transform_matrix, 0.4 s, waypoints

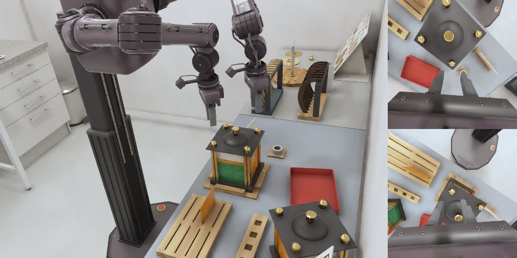R 387 -59 282, 0 0 -100, -57 82 0, 36. L 507 58 282, 0 0 -100, -56 83 0, 36. Base. Camera 805 -986 882, -40 75 -53, 91 40 -11
right matrix: -0.824 -0.566 0.001 0.387 -0.566 0.824 0.002 -0.059 -0.002 0.002 -1.000 0.282; gripper: 0.036
left matrix: -0.829 -0.559 -0.002 0.507 -0.559 0.829 -0.003 0.058 0.003 -0.001 -1.000 0.282; gripper: 0.036
base: 0.000 0.000 0.000

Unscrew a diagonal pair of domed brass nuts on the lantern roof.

right matrix: -0.844 -0.537 0.001 0.387 -0.537 0.844 0.003 -0.060 -0.002 0.002 -1.000 0.227
left matrix: -0.845 -0.534 -0.002 0.507 -0.534 0.845 -0.003 0.059 0.003 -0.002 -1.000 0.227
